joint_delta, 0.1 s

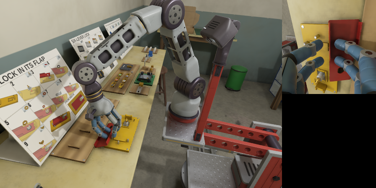R joints -45 28 98 17 71 37, 623 402 43, -37 1 -93, 93 1 -37, 19, tips 18 -18 147, 18 18 147, -18 18 147, -18 -18 147. Torso joints 245. Base. Camera 440 942 539, 12 -86 -49, -98 -19 8

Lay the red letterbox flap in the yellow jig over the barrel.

R502497505506492498492t500505500i500495500m500495500r500505500 B500500500
